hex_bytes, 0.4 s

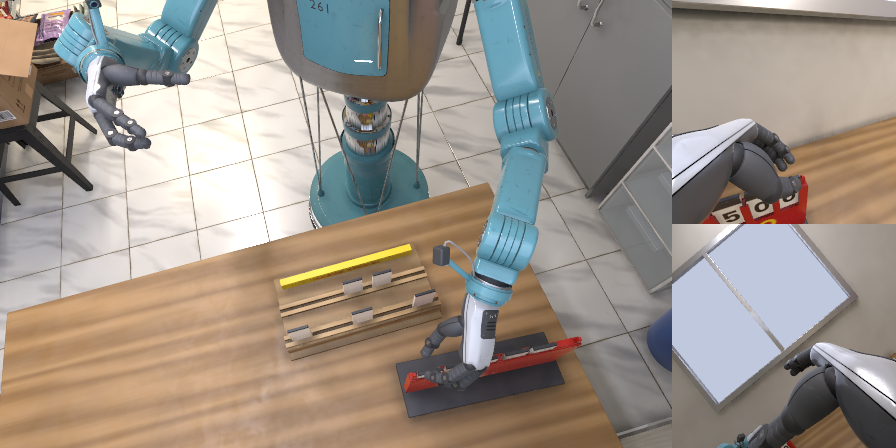R -272 454 428, 96 6 -29, -28 -13 -95, 96, tips 15 -12 123, 21 106 124, 4 106 125. L 93 737 138, -59 79 -17, -24 3 97, 18, tips 15 -30 124, 24 -63 125, 7 -63 125. Base. Camera 940, -7 88 46, 100 8 0

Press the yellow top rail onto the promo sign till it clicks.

800800800800800800000800800800800800800800800800892BF18B48067FA7DAB70800800800800800800800800800800800800
